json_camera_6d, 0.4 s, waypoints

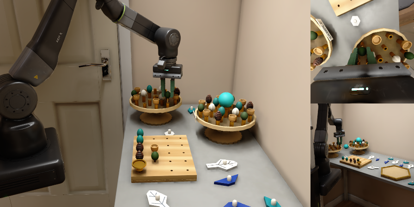R 51 -39 1158, 1 92 39, -97 -8 22, 24. Base. Camera 559, -1 -92 -39
{"arm": {"position": [0.051, -0.039, 1.158], "rotation": [-0.230, 0.378, -0.897, -0.973, -0.078, 0.217], "gripper": 0.024}, "base": [0.000, 0.000, 0.000]}

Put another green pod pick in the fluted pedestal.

{"arm": {"position": [0.051, -0.019, 1.166], "rotation": [-0.230, 0.380, -0.896, -0.973, -0.078, 0.217], "gripper": 0.020}, "base": [0.000, 0.000, 0.000]}
